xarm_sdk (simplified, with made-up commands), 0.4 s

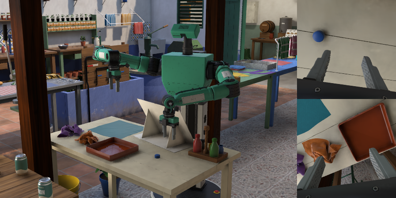R 545 -316 377, -1 0 -100, 56 83 0, 79. L 650 102 151, -2 1 -100, 32 95 0, 56. Base. Camera 2605 886 887, -88 -41 -24, -42 91 -1
right.set_servo_cartesian([544.5, -315.9, 376.7, -179.9, -0.6, 146.2])
right.set_gripper_position(609)
left.set_servo_cartesian([650.2, 102.1, 151.0, -180.0, -1.1, 161.6])
left.set_gripper_position(431)
base.move(0.0, 0.0, 0.0)

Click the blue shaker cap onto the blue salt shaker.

right.set_servo_cartesian([544.5, -316.2, 376.6, -179.8, -0.6, 146.2])
left.set_servo_cartesian([647.2, 36.5, 104.0, -180.0, -0.8, 161.6])
